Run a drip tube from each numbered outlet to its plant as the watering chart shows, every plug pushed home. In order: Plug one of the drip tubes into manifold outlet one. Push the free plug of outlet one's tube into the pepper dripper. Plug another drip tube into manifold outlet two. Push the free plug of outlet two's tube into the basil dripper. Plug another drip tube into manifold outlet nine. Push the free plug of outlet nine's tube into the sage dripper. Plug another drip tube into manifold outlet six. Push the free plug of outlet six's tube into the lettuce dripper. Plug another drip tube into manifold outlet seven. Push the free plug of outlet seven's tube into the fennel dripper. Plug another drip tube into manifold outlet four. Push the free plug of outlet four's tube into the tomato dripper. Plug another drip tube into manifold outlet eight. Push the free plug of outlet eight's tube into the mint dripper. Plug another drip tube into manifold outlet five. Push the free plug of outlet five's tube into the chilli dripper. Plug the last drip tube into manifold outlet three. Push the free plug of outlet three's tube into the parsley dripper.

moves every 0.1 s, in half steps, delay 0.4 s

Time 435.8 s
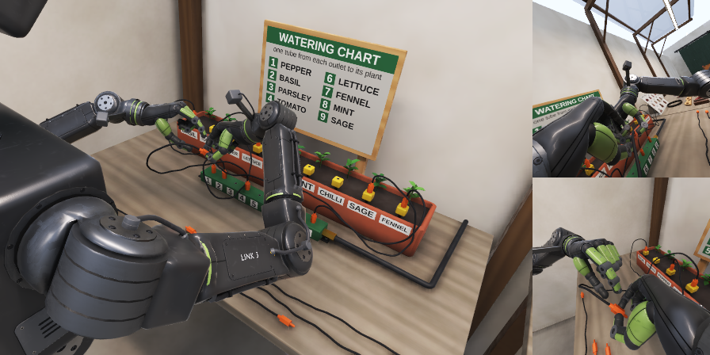C534 R473617440437575479471502596005t518528607i519551609m506545563r489542556l478542551e517613359 L466606443573564478433574494022t515479624i516427626m507457574r490460566l478461560e351622429

hold
R502498495 L503498497
R504500494
hold
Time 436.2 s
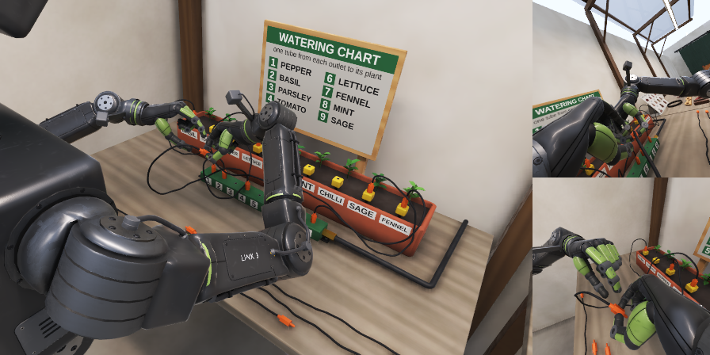C534 R473617440437575479472502596005t518528607i519551609m506545563r489542556l478542551e517613359 L465606443573564478433574494022t515479624i516427626m507457574r490460566l478461560e351623429

hold
R499496498
hold
L502498495t500495500i500506500
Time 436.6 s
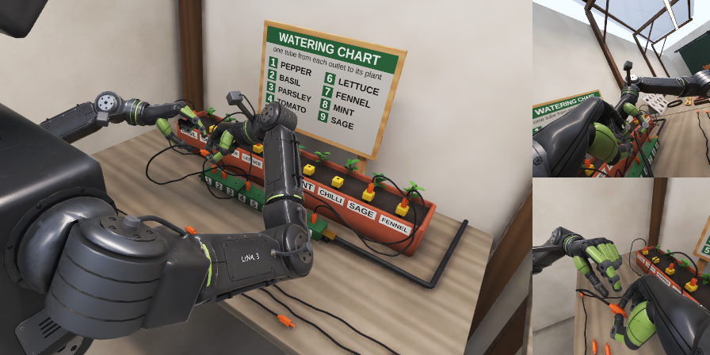C534 R473617440437575479472502596005t518528607i519551609m506545563r489542556l478542551e517613358 L466606443573564478433574494022t515479624i516427626m507457574r490460566l478461560e351623429

L509504490503504501500
L517512483506508500500t500495500
L521516481506510500500t500496500i500504499
L521516483506512500500t500501500i500502499
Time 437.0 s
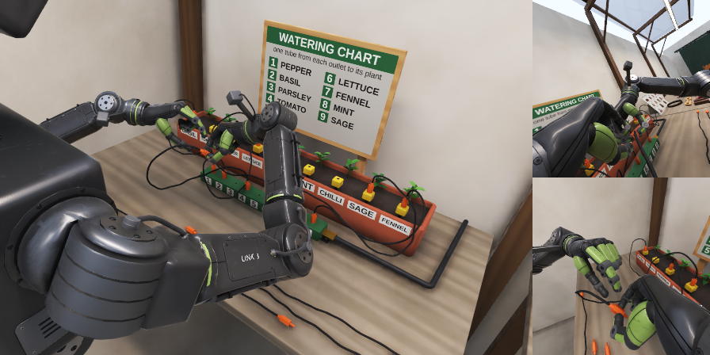C534 R473617440437575479472502596005t518528607i519551609m506545563r489542556l478542551e517613359 L466606443573564478433574494021t515479624i516428626m507457574r490460566l478461560e351623429

L519514488508512499500t500497499i500506499m500500499r500500499l501500499
L512508493506510500500t499498500i499501500m499500500r499500500l501500500
L506502498t500495499i500503499r500500499l500500499
Lt500499501i500498501m500500501r500500501
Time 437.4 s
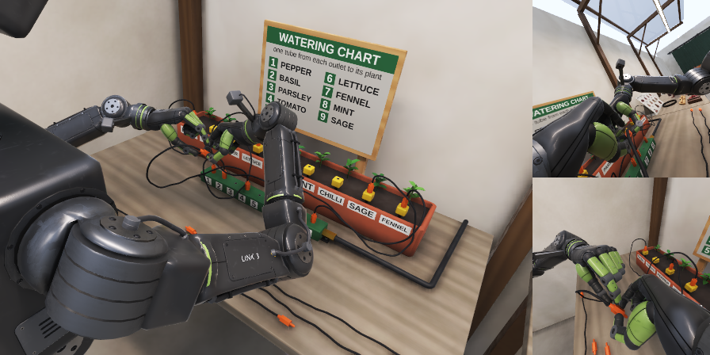C534 R473617440437575479472502596005t518528607i519551609m506545563r489542556l478542551e517613359 L470610440571565475433574502012t515473624i516434625m507457574r490460566l478461560e356625429

Lt500497499i500504499m500499500r501500500
Lt500502501i499497501r500500501
Lt500501500i499499500l501500501
Lm500500501
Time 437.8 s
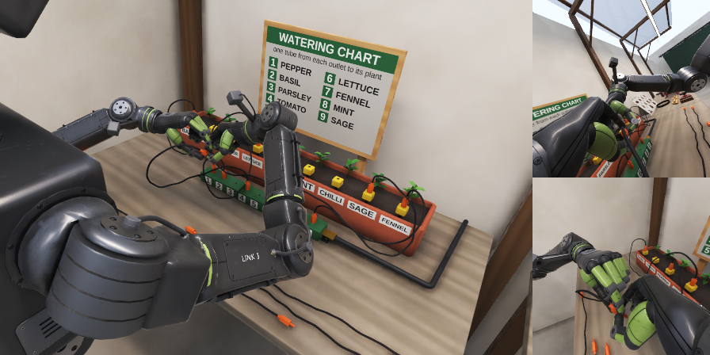C534 R473617440437575479472502596005t518528607i519551609m506545563r489542556l478542551e517613359 L471611439570566474433574507007t515470624i516438625m506456574r490460566l478461559e359626430

Lt500495500i500504500
Lt500495500
L500498500
Lt500501500i501505500
hold
Li501504500
Lt500497499i500503499
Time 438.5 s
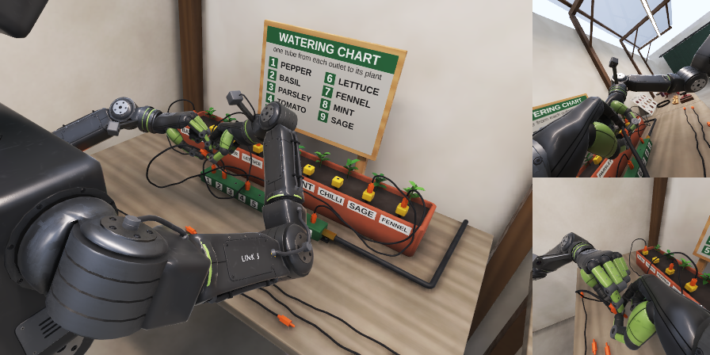C534 R473617440437575479472502596005t518528607i519551609m506545563r489542556l478542551e517613359 L471611440570566474433574507005t515467624i515439625m506456575r490460566l479461560e359626430

Lt501489497i501510496m500500497r500500498l500500498
L500498496t502482494i503516493r500500497l500500497
Lt502481493i503518492m500500497l501500497
Lt502481494i503517493m500500497r500500497l501500497
Lt503475490i504523489m500500497r500500497
Lt503473489i505525488m500500497l500500498
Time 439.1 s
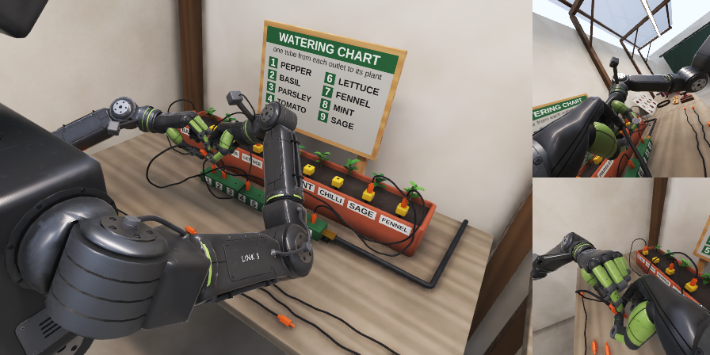C534 R473617440437575479472502596005t518528607i519551609m506545563r489542556l478542551e517613359 L471611440570566474433574507002t515467624i516443625m506456573r490460566l479461559e359626430

L500498496t504472488i505526487m500500497r500500497l500500498
Lm500500497l500500498
hold
Lm500500497r500499497l500499498
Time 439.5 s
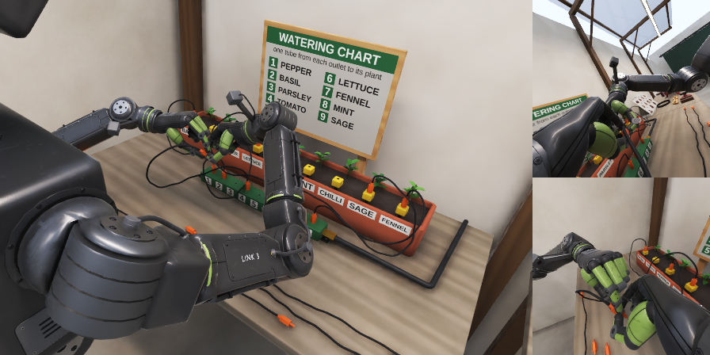C534 R473617440437575479472502596005t518528607i519551609m506545563r489542556l478542551e517613359 L471611440570566474433574507001t515466624i517444625m506456570r490460562l479461556e359626430

hold
hold
Rt499502498i501494496 Lm500499498r500499499l500499499
Rt499500500i500499500
Rt500498500i500502501
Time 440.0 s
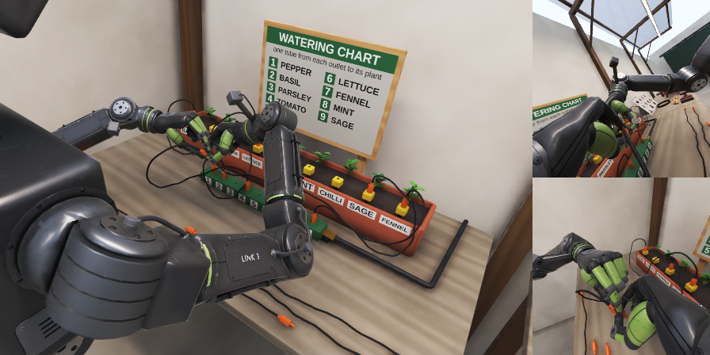C534 R473617440437575480472502596005t518528607i519551609m506545563r489542556l478542551e517613359 L471611440570566474433574507001t515465624i516444625m506456566r490460558l479460553e359626429

Rt500495501i499504501 Lm500500499r499499499l500499499
Rt499490500i498516499m500500502r500499502l500499501
Rt498482506i497527497m500499506r501497503l501497503
Rt498488503i498521497r500498506l501498505
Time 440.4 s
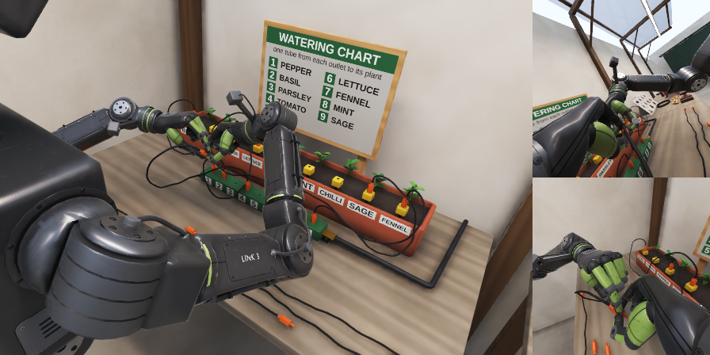C534 R473617440437575480472502596006t517527608i519551609m506545563r489542556l478542551e517613359 L471611440570566474433574507001t515465624i516444625m506455563r490459557l478459551e359626429

Rt499497498i499510499m500500506r500499504
Rt501506495m500500505r500500503
Rt501507496m500499505r500500502l500501503
Rr500500502
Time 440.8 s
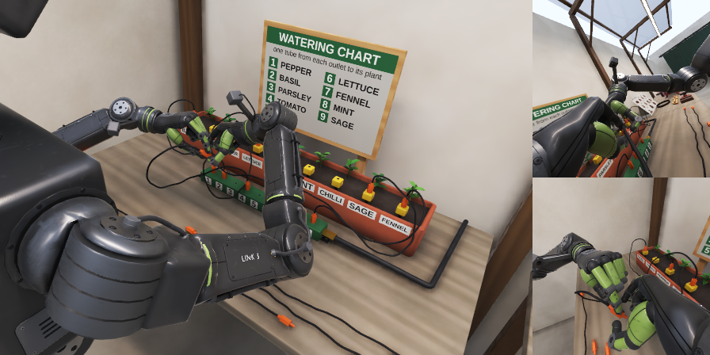C534 R473617440437575479472502596033t516512612i516575607m506544568r490540559l478539553e517613359 L471611439570566474433574507001t515465624i516444625m506455563r490458556l478458551e359626429

Rr500500502
Rr500500502l500500501
R503500497r500500502
R507502497r500500502l500499501
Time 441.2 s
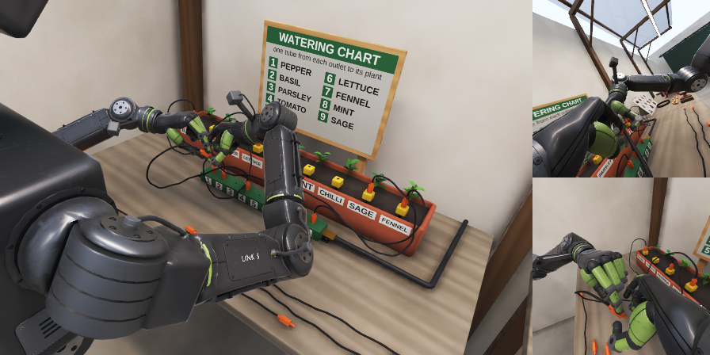C534 R473617440437575479472502596027t516518607i516576608m506543574r490540563l478540557e517613359 L471611439570566474433574507001t515465624i516444625m506455563r490458556l478458551e359626429

R515508501
R526504505 L499496503501498502500
R535496508l501500501 L492496514498494505500
R535488508 L484494530492486507500
R528484506 L476490548487478511500
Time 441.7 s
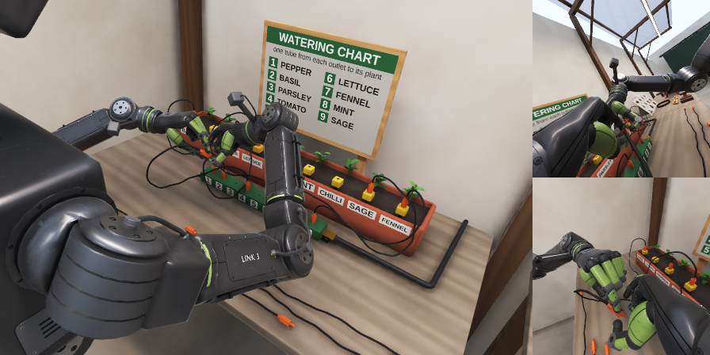C534 R475618440437575479472502596026t516518607i516576608m506543574r490540566l478539559e517613358 L471611439570566474433574507001t515465624i516444625m506455563r490458556l478458551e359626429

R518484502 L472488560486474514500
R508490499501502497500 L469488568484470515500
R505490496503506492500 L467488571482470515500
R506486493505512485500 L469488570482470515500
